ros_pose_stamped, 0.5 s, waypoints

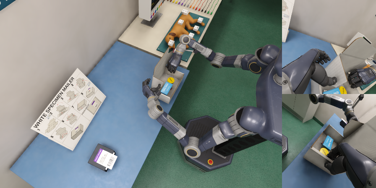R 533 -113 869, 1 11 -99, -1 99 11, 3, tips 16 36 124, 22 54 125, 3 54 124, -13 55 122, -28 55 110. L 591 112 967, 0 -93 -36, -100 0 0, 60, tips 15 -8 124, 21 -83 125, 4 -83 125, -13 -84 122, -27 -86 109. Base. Camera 359 682 1923, 24 -42 -88, -87 -50 0
right_pose: {position: {x: 0.5334, y: -0.1135, z: 0.8692}, orientation: {x: -0.005, y: 0.998, z: 0.054, w: 0.007}}
right_gripper: {position: 0.0029}
right_thumb: {thumb_x: 0.0155, thumb_y: 0.0362, thumb_z: 0.1236}
right_index: {index_x: 0.0218, index_y: 0.0538, index_z: 0.1254}
right_middle: {middle_x: 0.0034, middle_y: 0.0545, middle_z: 0.1241}
right_ring: {ring_x: -0.0128, ring_y: 0.0546, ring_z: 0.1215}
right_little: {little_x: -0.0281, little_y: 0.0550, little_z: 0.1101}
left_pose: {position: {x: 0.5908, y: 0.1118, z: 0.9670}, orientation: {x: 0.580, y: -0.584, z: 0.401, w: 0.402}}
left_gripper: {position: 0.0602}
left_thumb: {thumb_x: 0.0152, thumb_y: -0.0079, thumb_z: 0.1243}
left_index: {index_x: 0.0207, index_y: -0.0827, index_z: 0.1254}
left_middle: {middle_x: 0.0037, middle_y: -0.0834, middle_z: 0.1255}
left_ring: {ring_x: -0.0130, ring_y: -0.0836, ring_z: 0.1217}
left_little: {little_x: -0.0273, little_y: -0.0857, little_z: 0.1095}
base: {forward: 0.0000, left: 0.0000, turn_left: 0.000}

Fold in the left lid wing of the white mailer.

right_pose: {position: {x: 0.5328, y: -0.1137, z: 0.8557}, orientation: {x: 0.000, y: 0.999, z: 0.053, w: -0.001}}
right_gripper: {position: 0.0000}
right_thumb: {thumb_x: 0.0215, thumb_y: 0.0772, thumb_z: 0.0997}
right_index: {index_x: 0.0187, index_y: 0.0299, index_z: 0.1125}
right_middle: {middle_x: 0.0048, middle_y: 0.0443, middle_z: 0.1193}
right_ring: {ring_x: -0.0120, ring_y: 0.0494, ring_z: 0.1195}
right_little: {little_x: -0.0268, little_y: 0.0510, little_z: 0.1089}
left_pose: {position: {x: 0.5985, y: 0.0928, z: 0.9750}, orientation: {x: 0.581, y: -0.583, z: 0.401, w: 0.402}}
left_gripper: {position: 0.0409}
left_thumb: {thumb_x: 0.0150, thumb_y: -0.0176, thumb_z: 0.1242}
left_index: {index_x: 0.0206, index_y: -0.0724, index_z: 0.1255}
left_middle: {middle_x: 0.0037, middle_y: -0.0727, middle_z: 0.1255}
left_ring: {ring_x: -0.0130, ring_y: -0.0733, ring_z: 0.1217}
left_little: {little_x: -0.0272, little_y: -0.0777, little_z: 0.1095}
base: {forward: 0.0001, left: 0.0000, turn_left: 0.000}
